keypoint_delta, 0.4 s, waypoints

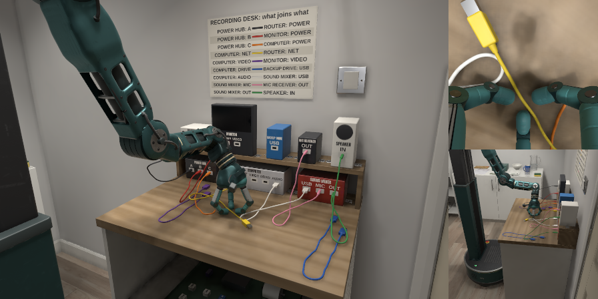R 14 430 834, 0 100 -1, -88 0 47, 25, tips 0 -21 137, 18 10 137, -18 10 137. Base. Camera 430, -1 26 97, 100 2 0

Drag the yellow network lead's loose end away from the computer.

R500500499490501507510500497t500505500i495497500m505497500 B500500500
